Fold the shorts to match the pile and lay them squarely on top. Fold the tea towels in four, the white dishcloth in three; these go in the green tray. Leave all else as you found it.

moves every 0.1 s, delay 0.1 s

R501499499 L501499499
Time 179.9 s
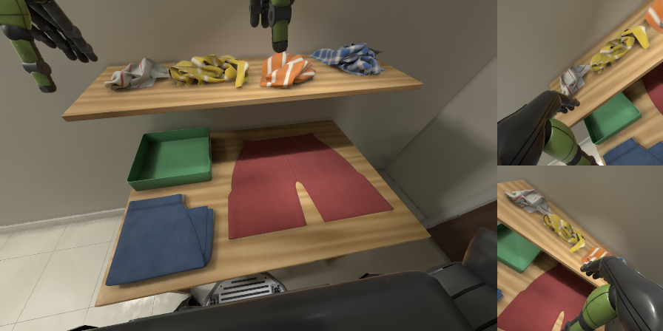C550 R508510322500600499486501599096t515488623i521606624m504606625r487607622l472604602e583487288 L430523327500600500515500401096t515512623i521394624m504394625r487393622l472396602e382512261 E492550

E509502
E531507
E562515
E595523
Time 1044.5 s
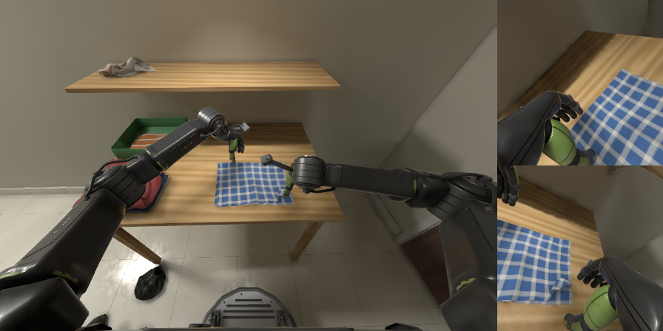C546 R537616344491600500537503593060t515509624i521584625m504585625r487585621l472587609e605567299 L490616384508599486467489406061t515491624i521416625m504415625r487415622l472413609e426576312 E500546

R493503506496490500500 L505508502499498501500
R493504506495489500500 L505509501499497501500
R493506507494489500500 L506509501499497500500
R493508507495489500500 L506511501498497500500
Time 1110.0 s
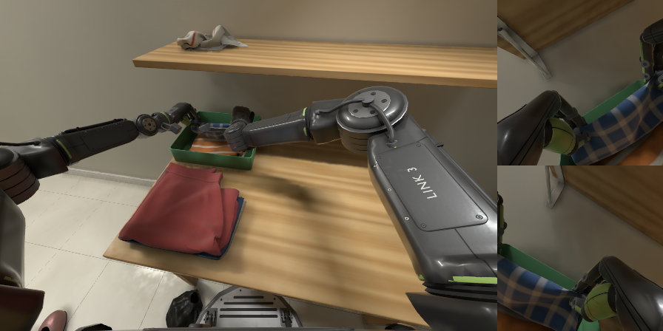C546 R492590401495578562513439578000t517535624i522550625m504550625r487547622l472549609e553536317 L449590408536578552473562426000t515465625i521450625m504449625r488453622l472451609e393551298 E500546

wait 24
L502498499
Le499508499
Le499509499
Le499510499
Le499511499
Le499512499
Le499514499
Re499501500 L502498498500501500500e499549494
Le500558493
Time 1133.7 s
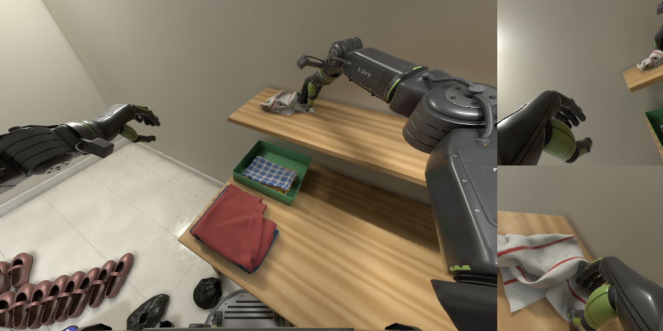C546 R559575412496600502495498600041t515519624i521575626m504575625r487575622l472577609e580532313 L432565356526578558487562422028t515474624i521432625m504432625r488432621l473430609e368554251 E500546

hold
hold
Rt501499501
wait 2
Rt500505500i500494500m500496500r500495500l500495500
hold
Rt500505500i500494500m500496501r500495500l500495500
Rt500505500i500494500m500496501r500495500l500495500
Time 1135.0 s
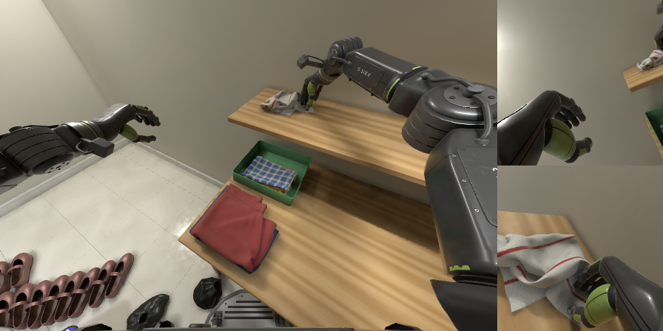C546 R559575412496600502495498600025t515525625i521563626m504566626r487565622l472567609e580532313 L432565356526578558487562422028t515474624i521432625m504432625r488432621l473430609e368554252 E500546

Rt500507500i500494500m500494500r500495500l500495500
R501502500t500507500i500494500m500494500r500494500l500495500
Rt500507500i500493500m500494500r500494500l500495500
R501503499t500507499i500493499m500494499r500494500l500495500
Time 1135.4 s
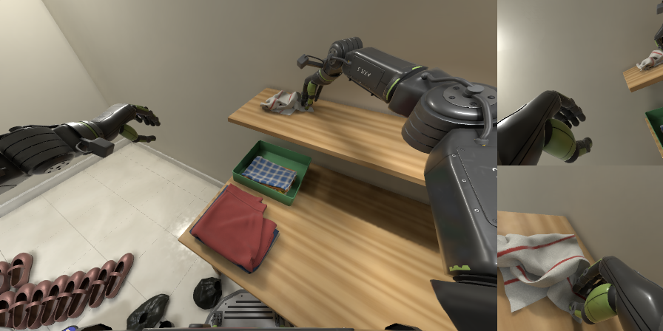C546 R559575412496600502495498600011t515531625i521556626m504559626r487559622l472560609e580532313 L432565356526578558487562422028t515474624i521432625m504432625r488432621l473430609e368554252 E500546

Rt500507499i500493498m500494499r500494500l500495500
Rt501507499i500494498m500495499r500494500l500495500
R502502499m500495500r500494500l500494500
Rt500501499i500496499m500496500r500495500l500494500
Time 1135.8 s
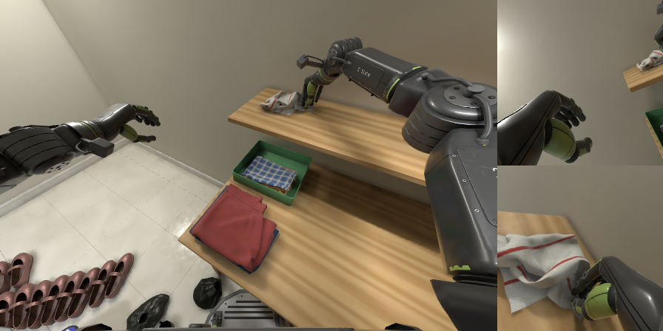C546 R559575412496600502495498600000t515536625i521551625m504552625r487551622l472554609e580532313 L432565356526578558487562423028t515474624i521432625m504432625r488432621l473430609e368554252 E500546

Rm500496500
Rt500507498i499498499m500500499
R501503498t502518494i499494497m500498498
Rt503528489i498489495m500495497
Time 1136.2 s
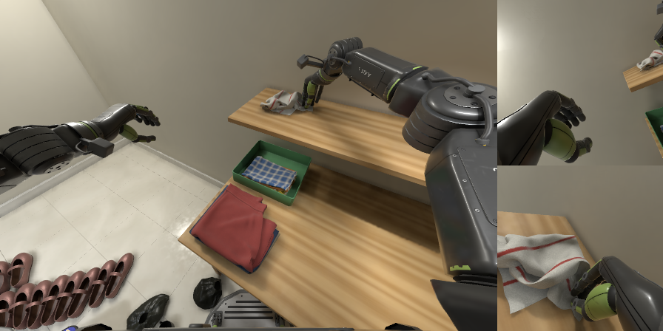C546 R559575412496600502495498600000t515537624i521550625m504550625r487547622l472549609e580532313 L432565356526578558487562422028t515474624i521432625m504432625r488432621l473430609e368554251 E500546

Rt504530487i498486494m500493497
hold
Rt504526488i501483493
hold
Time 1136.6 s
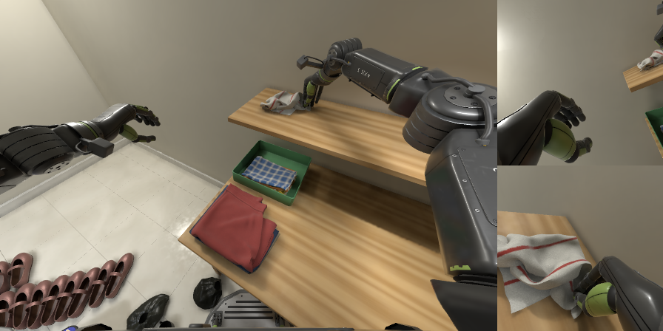C546 R559575412496600502495498600000t515546622i516552626m503549625r487547622l472549609e580532313 L432565356526578558487562422028t515474624i521432625m504432625r488432621l473430609e368554251 E500546

R502502498
R502503499
hold
R502503498i503481492
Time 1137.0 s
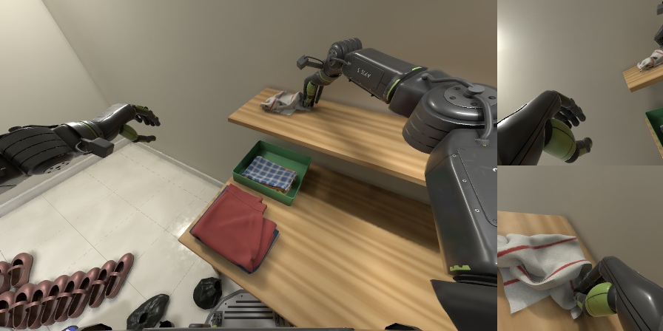C546 R559575412496600502495498600000t515546622i516553626m503549625r487547622l472549609e580532313 L432565356526578558487562423028t515474624i521432625m504432625r488432621l473430609e368554251 E500546

hold
hold
hold
hold
hold
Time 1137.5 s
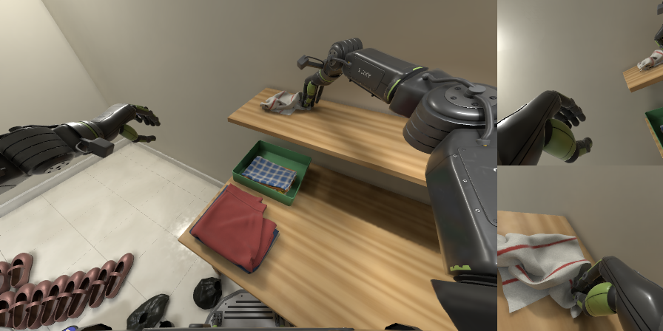C546 R559575412496600502496497600000t516546622i522552626m503548624r487547622l472549609e580532313 L432565356526578558487562422028t515474624i521432625m504432625r488432621l473430609e368554251 E500546

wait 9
R500500498
R501498497
R501496497
R502493496
R502491496
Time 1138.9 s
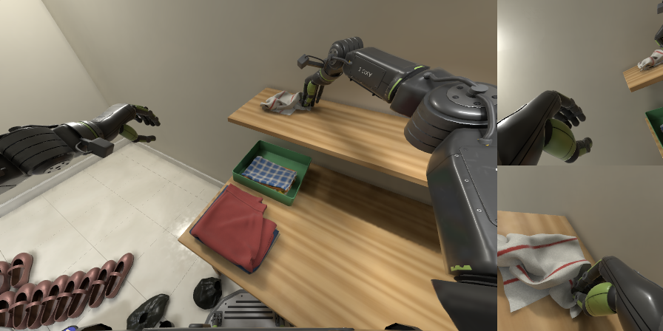C546 R559574411496600502495498600000t516546622i522553626m503548624r487547622l472549609e581531312 L432565356526578557487562422028t515474624i521432625m504432625r488432621l473430609e368554251 E500546

R502491496
R501492497
R502493497
R502493497
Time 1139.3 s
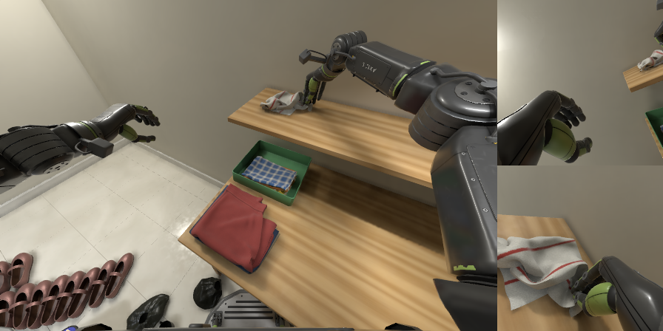C546 R559571411496600502495498600000t516546622i522553626m503548624r487547622l472549609e581530312 L432565356526578558487562423028t515474624i521432625m504432625r488432621l473430609e368554251 E500546

R502494497
R501496497
hold
hold
